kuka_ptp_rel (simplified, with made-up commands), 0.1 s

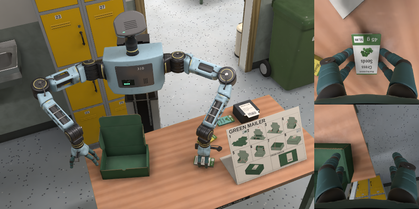R joints 100 64 -119 108 -92 70 -47, 445 -295 937, 0 0 -100, 1 -100 0, 112, tips 19 -66 131, 19 65 131, -19 66 131, -19 -66 131. L joints 85 65 -124 103 -102 53 25, 404 331 817, 0 0 -100, 96 -29 0, 57, tips 18 36 131, 19 -37 131, -19 -38 131, -19 37 131. Torso joints 763. Base. Camera 1525 137 2223, -76 -2 -65, 4 100 -8

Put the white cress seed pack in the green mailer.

L: GRIP(49.7)
L: SET_thumb({thumb_x 0.0, thumb_y -1.6, thumb_z -0.9})
L: SET_index({index_x 0.0, index_y 4.2, index_z -1.0})
L: SET_middle({middle_x 0.0, middle_y 1.8, middle_z -0.9})
L: SET_ring({ring_x 0.0, ring_y -1.9, ring_z -0.9})
